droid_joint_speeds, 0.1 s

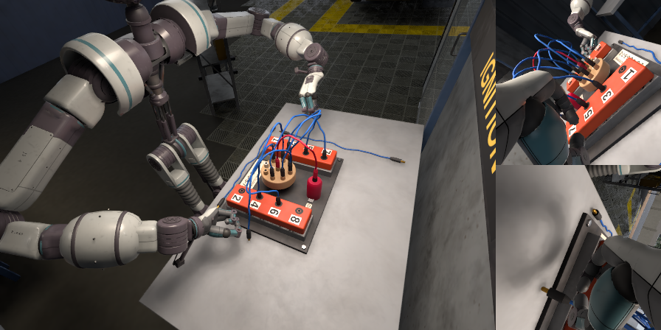R joints 2 72 -22 120 113 -38 -157, 476 -262 71, 76 46 -46, -62 72 -31, 0, tips 25 45 130, 28 70 132, 9 54 90. L joints 32 77 -38 115 121 -46 -85, 523 299 162, 32 -25 -91, 2 97 -26, 6, tips 24 -39 133, 26 -77 135, 9 -54 93. Torso joints 561. Base. Camera 799 -596 807, -43 57 -70, 87 48 -14

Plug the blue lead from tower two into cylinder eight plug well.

[-0.01, 0.01, 0.01, 0.01, 0.00, 0.01, -0.01, 0.94, 0.000, 0.000, 0.000, 0.000, 0.000, 0.000, 0.000, 0.000, 0.000, -0.01, 0.01, 0.00, 0.01, 0.01, 0.01, 0.00, 0.95, 0.000, 0.000, 0.000, 0.000, 0.000, 0.000, 0.000, 0.000, 0.000, 0.000, 0.000, 0.000, 0.00]
